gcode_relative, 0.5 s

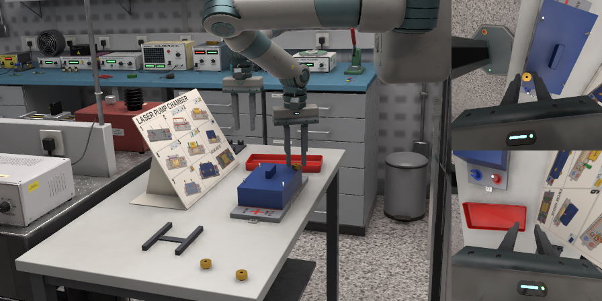R 532 -233 145, -1 0 -100, 99 -17 -1, 42. L 354 -4 96, 0 1 -100, 98 19 0, 33. Base. Camera 281 1595 633, 17 -94 -29, -99 -16 -5

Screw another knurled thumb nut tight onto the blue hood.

T1 G91 G1 X84.3 Y-76.5 Z15.0 A0.0 B-0.2 C0.8 S42.4
T2 G91 G1 X14.8 Y37.0 Z23.3 A0.0 B-0.2 C18.1 S42.2
